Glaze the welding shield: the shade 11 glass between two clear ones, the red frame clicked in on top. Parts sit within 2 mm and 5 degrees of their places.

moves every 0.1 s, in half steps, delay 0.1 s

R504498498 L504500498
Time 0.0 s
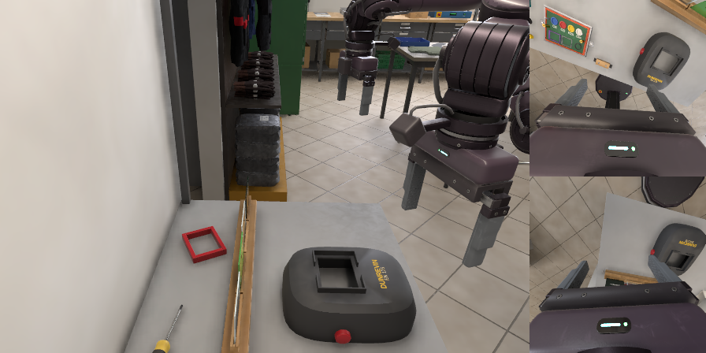C530 R554584489500600500529500404110e630517479 L554580352500600500471500596110e630517330

B502499498
B508496495
B517493489
B525489484
B532485479
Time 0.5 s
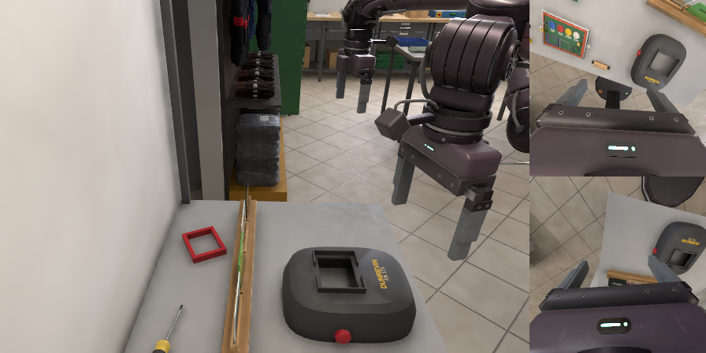C530 R551584493500600500526500403110e625517481 L547580356500600500474500597110e621518333

B538482476
B543480472
L506496498 B546479469
B548478468
B549477468
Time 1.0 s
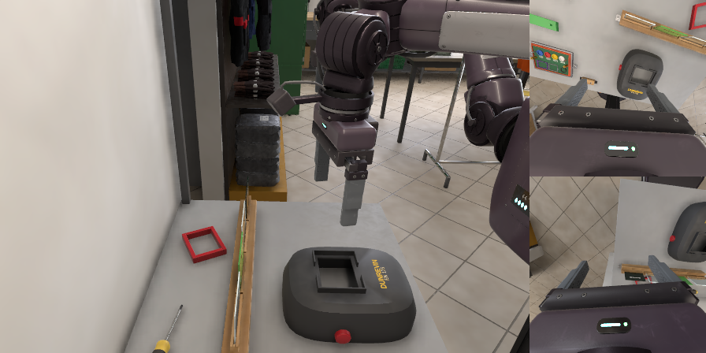C530 R537584511500600500515500401110e610517491 L518580375500600500485500599110e590518344

B549477468
B547478469
B544480471
B539482474
B533485478
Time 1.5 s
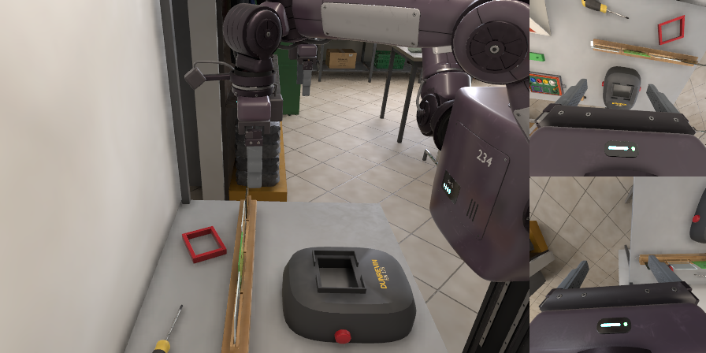C530 R524585532500600500504500400110e596517503 L489580399500600500496500600110e558517359

B526488483
B519491487
B512495492
hold
hold
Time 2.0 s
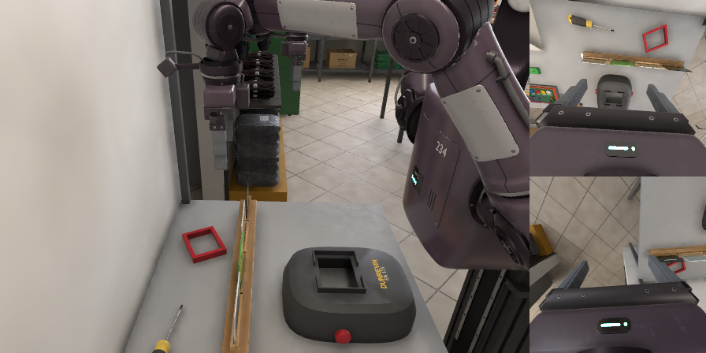C530 R521584539500600500499500400110e591517507 L480580408500600500501500600110e547517365

hold
hold
hold
hold
hold
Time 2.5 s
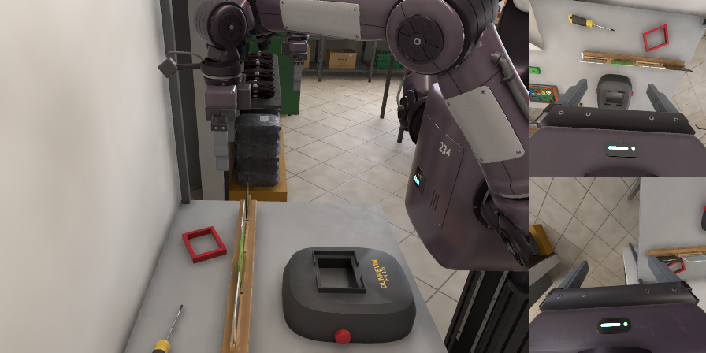C530 R521584539500600500500500400110e590517507 L480580408500600500501500600110e547518365

hold
hold
hold
L512510497500508500494
L524522497500518500500
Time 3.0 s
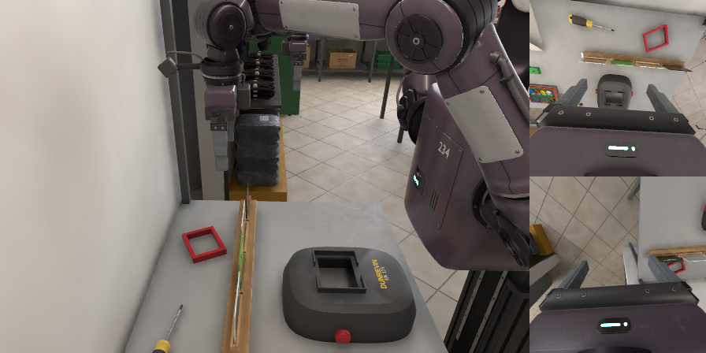C530 R521584539500600500500500400110e590517507 L481581408500600500503500600110e547517364

L538536496500530500500e497494452
L550548495500540500500e495494444
L558552496502546500500e493500443
L560552498502546500500
L558554498500546500500
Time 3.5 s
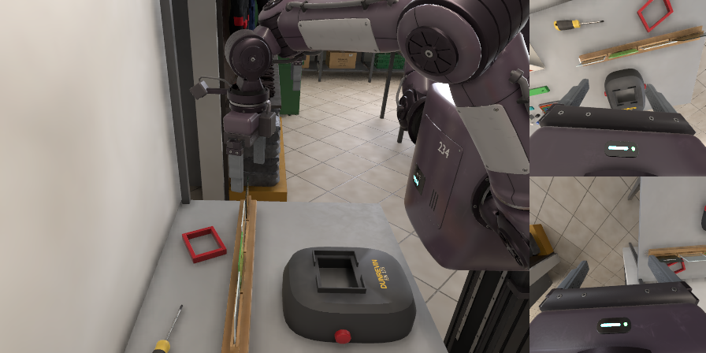C530 R521584539500600500500500400110e590517507 L494594407500600500539500592104e546516348

L556554497500546500500
L556554495500546500500
L556554495500546500500
L558552496500546498500e495504484
L558552496500546498500e497504490
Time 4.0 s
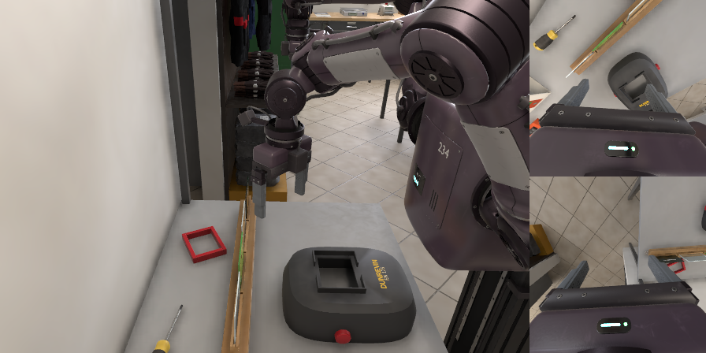C530 R521584539500600500500500400110e590517507 L510609407500600500576500565104e544518340

L556554495500546500500e492506494
L556554497502546500500e490508497
L556554497502546500500e490508501
L556554495500544500500e489508509
L556552495500544500500
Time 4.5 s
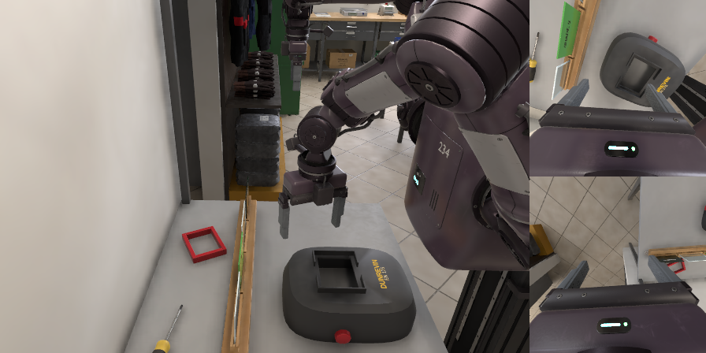C530 R521584539500600500500500400110e590517507 L525624407500600500596500527104e542520339

L554550497500544500500
L542538499500534500500
L528524498500522500500
L514512497
L506504496500504500500
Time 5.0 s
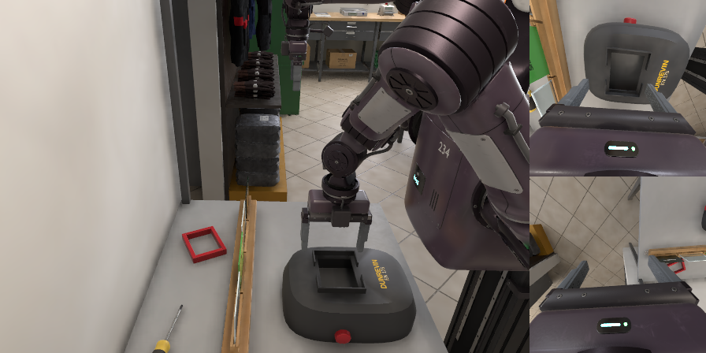C530 R521584539500600500500500400110e590517507 L535634407500600500600500499104e540522343

hold
hold
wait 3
L502496496
hold
hold
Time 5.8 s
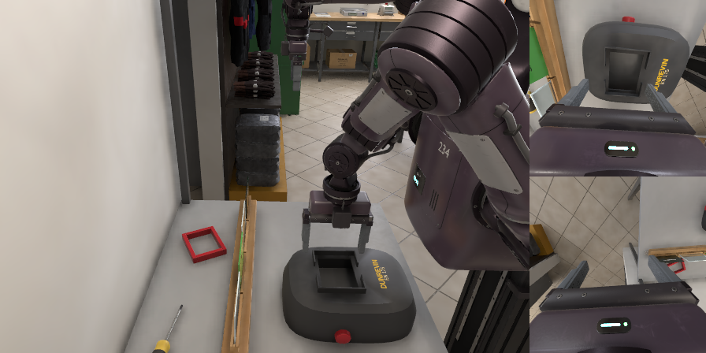C530 R521584539500600500500500400110e590517507 L535634406500600500600500499104e540521342

hold
hold
R504502500498498502500
R506508502496494504500
R510514507494490504500
R513520509492484505500
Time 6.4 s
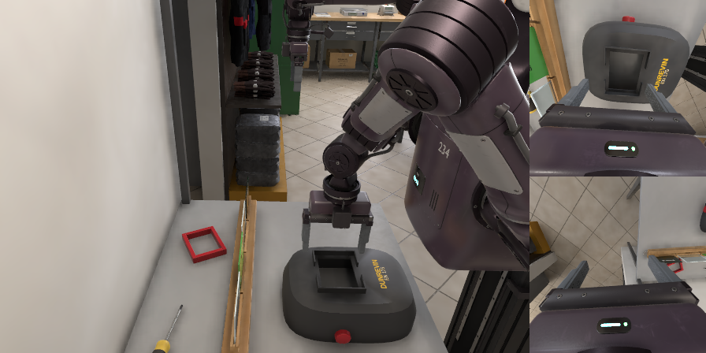C530 R522586540499600497504497400110e592518509 L535634406500600500600500499104e540521342

R513528509489480509500
R514538507485476513500
R512546505483470515500e524542540
R506554500483464517500e521550543
R500562492483458521500e521558545
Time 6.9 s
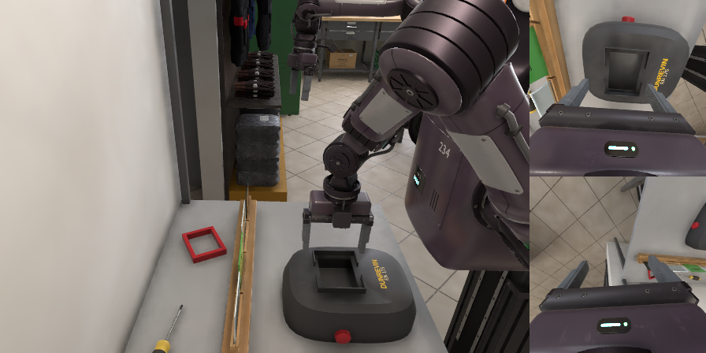C530 R524598542489597481531485406110e599528519 L535633406500600500600500499104e540521342

R495568482480454525500e521566545
R486574467480450531500e513574545
R475576452480444535500e507580543
R464576436481440541500e498586540
R451572417483436545500e488592537
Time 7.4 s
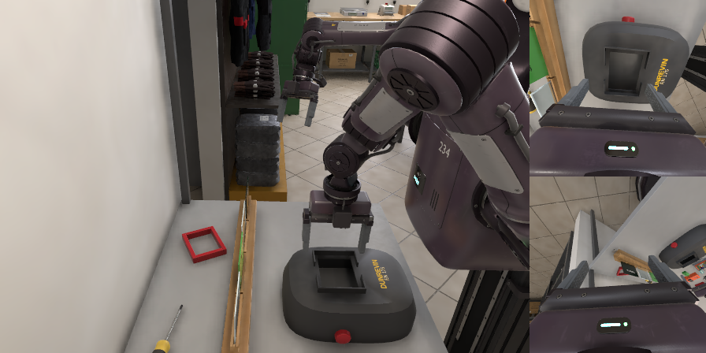C530 R518619532478586453577487438110e603549531 L535633406500600500600500499104e540521342

R442564396483432551500e474594532
R435552378484428557500e460590526
R431540359486426561500e445586521
R431524345488426565500e431578510
R436510336492426572500e424572501
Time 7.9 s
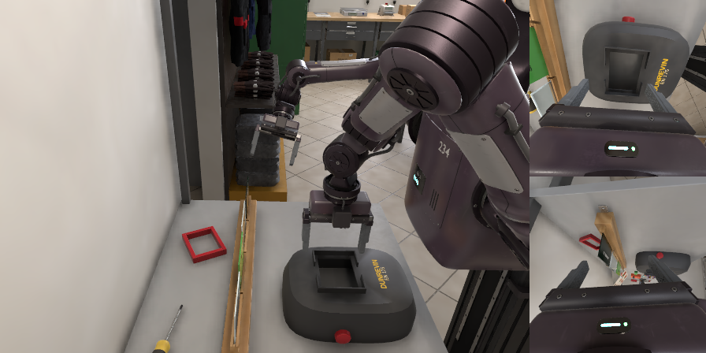C530 R500633497479564426594533502110e591573537 L535634406500600500600500499104e540522342

R442498332494428572500e414558495
R448490336498432570500e405542484
R448480329503426578500e389532473
R460478341508432573500e392520465
R471478358510438569500e398502462
